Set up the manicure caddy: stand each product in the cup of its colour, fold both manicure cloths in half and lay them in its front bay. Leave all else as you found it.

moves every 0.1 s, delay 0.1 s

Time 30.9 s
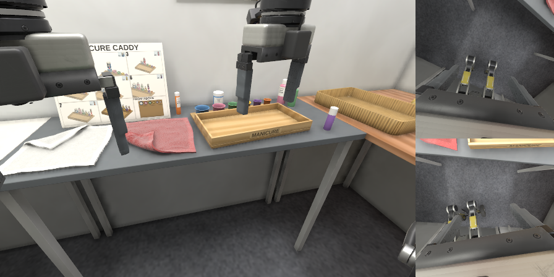C531 R529532332500600500586500551110e591491297 L461535291500600500586500551110e409491243 E469531

hold
B501500497
B502500489
B504500477
R501500500 B506500465
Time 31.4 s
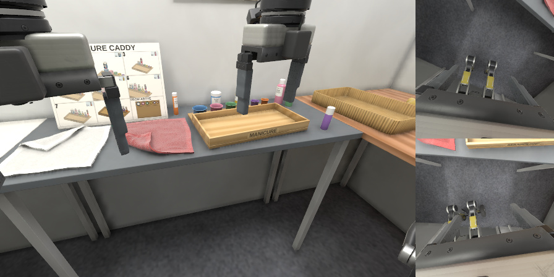C531 R529532332500600500586500551110e590491298 L461535291500600500586500551110e409492242 E469531

B508500454
L501500501 B510499445
B512499437
R501500500 B513499431
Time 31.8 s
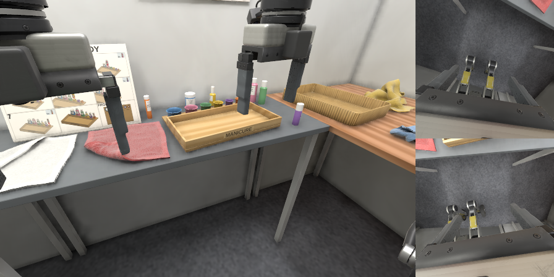C531 R529532332500600500586500551110e590491299 L461535291500600500586500551110e409491240 E469531

B514499426
B514499423
B514499422
B514499422
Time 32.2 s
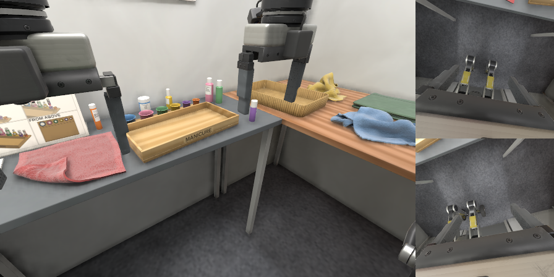C531 R530532332500600500586500551110e589491299 L461535291500600500586500551110e409491239 E469531

B514499424
B513499428
B512499434
B511500442
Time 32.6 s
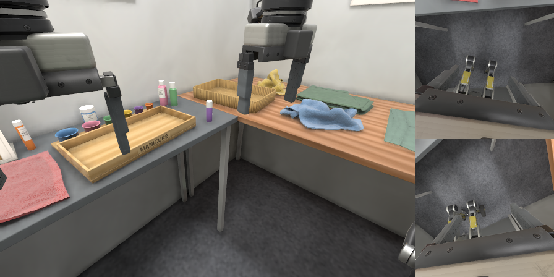C531 R530532332500600500586500551110e590491299 L461535291500600500586500551110e409491240 E469531

B509500450
R499500500 B507500460
L500500499 B505500471
B503500482
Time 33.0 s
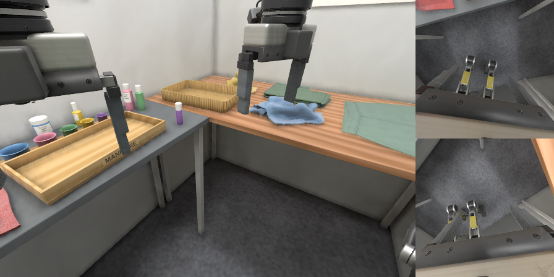C531 R530532332500600500586500551110e590491298 L461535291500600500586500551110e409491241 E469531

R499500500 L499500499 B502500494
R499500500 B507500505
B517500515
B529500524
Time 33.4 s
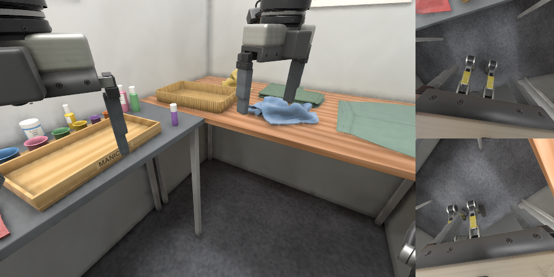C531 R529532333500600500586500551110e592491297 L461534291500600500586500551110e409492243 E469531

B540501533
R499501501 B549502540
L498500501 B557502546
B562503551
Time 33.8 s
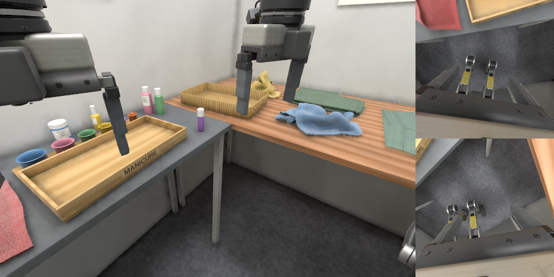C531 R529532333500600500586500551110e594491293 L461535291500600500586500551110e411492242 E469531

R499500501 B565503554
B566504555
B565503554
B562503552
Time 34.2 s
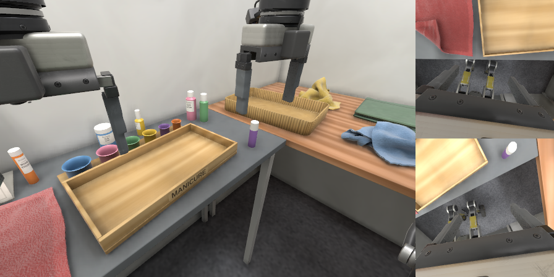C531 R529532333500600500586500551110e594490293 L461534291500600500586500551110e411492241 E469531

B557503548
L500500499 B550502542
B542501535
B532501527
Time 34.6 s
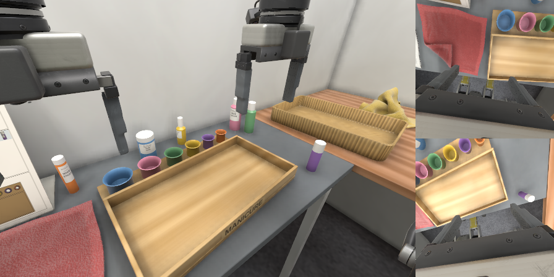C531 R529532333500600500586500551110e593490294 L461535291500600500586500551110e411492242 E469531

R501500499 B521501518
R502499498 L501500499 B509500508
hold
hold
